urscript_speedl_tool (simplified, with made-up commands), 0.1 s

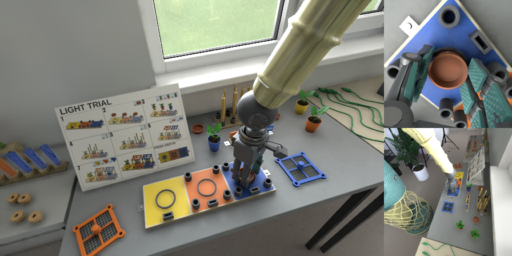R 123 478 331, 1 100 0, -71 1 -70, 49. Base. Camera 517, -5 66 75, 100 8 0

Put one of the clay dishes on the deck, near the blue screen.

speedl(in_tool([0.000, 0.000, 0.000, -0.01, -0.04, 0.00]), a=5)
rq_move(146)
set_base([0.000, 0.000, 0.00])
